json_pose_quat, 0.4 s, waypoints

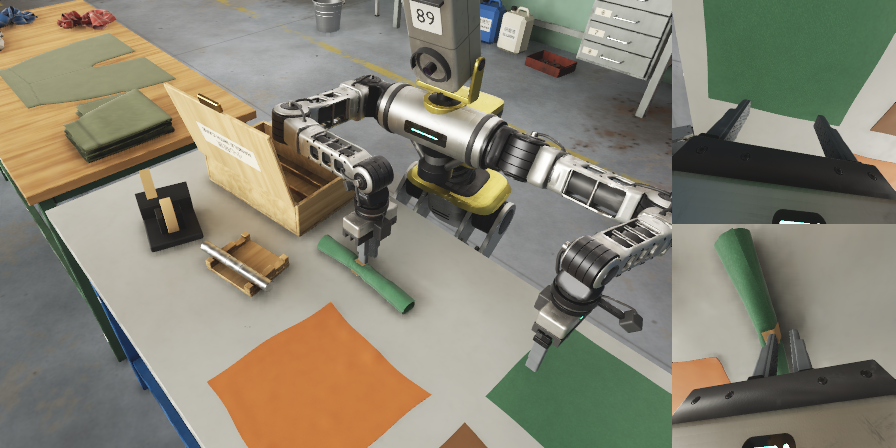R 403 71 39, 0 0 -100, -99 11 0, 18. L 390 464 64, 0 0 -100, 99 -11 0, 90. Base. Camera 1009 524 780, -56 -51 -66, -67 74 0
{"right": {"position": [0.403, 0.071, 0.039], "rotation": [0.002, -0.665, 0.746, 0.000], "gripper": 0.018}, "left": {"position": [0.390, 0.464, 0.064], "rotation": [0.000, -0.747, -0.665, 0.000], "gripper": 0.090}, "base": [0.000, 0.000, 0.000]}

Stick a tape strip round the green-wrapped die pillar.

{"right": {"position": [0.415, 0.070, 0.039], "rotation": [0.002, -0.665, 0.747, 0.000]}}
